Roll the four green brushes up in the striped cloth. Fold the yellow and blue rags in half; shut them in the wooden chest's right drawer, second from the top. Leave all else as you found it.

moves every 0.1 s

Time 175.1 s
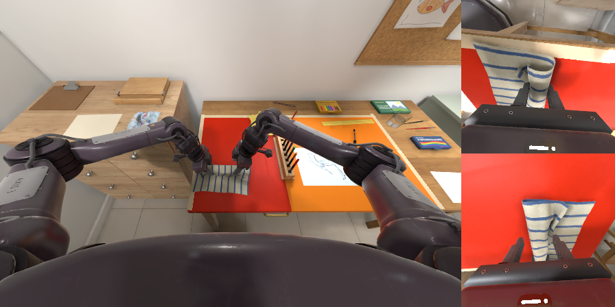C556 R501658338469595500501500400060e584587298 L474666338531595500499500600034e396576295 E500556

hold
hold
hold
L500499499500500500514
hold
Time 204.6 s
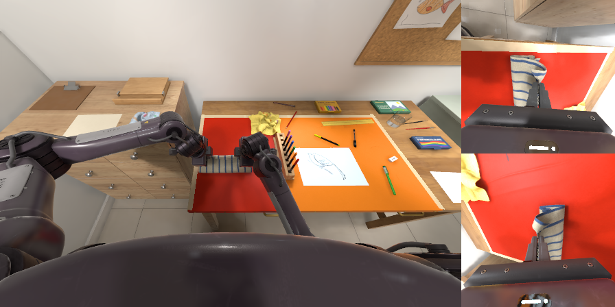C556 R507649345485591539501539408002e552628247 L471649346514592538499462593002e393572294 E500556

R500494484 L500493485501500500500
R500495484501500500500 L500495484
R500495484 L500496483502500500500e496496497
R500497483502500500500 L500497483e496497497
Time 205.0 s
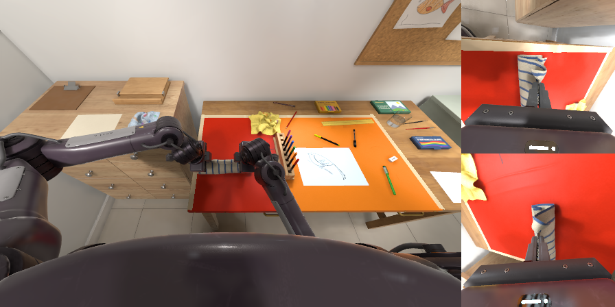C556 R507647338485591540501540408002e556628243 L471647339514591540499460592002e391571292 E500556

R500499483503500500500 L501498483502500500500
R500501484 L501501484502500500500
R500502484502499500500 L500502484503500500500
R500504484503500500500 L500504484504500500500
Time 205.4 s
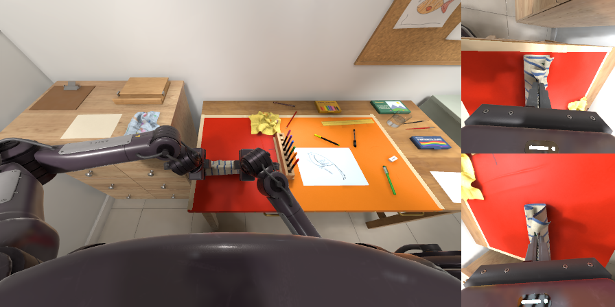C556 R507647331485589543501544410002e564627238 L471647332514589543499457590002e388571290 E500556

R500505484504500500500 L500505484504500500500
R500506485504500500500 L500505484503500500500
R500506485504500501500 L500506485503500500500
R500506486504500501500 L500507485504500501500
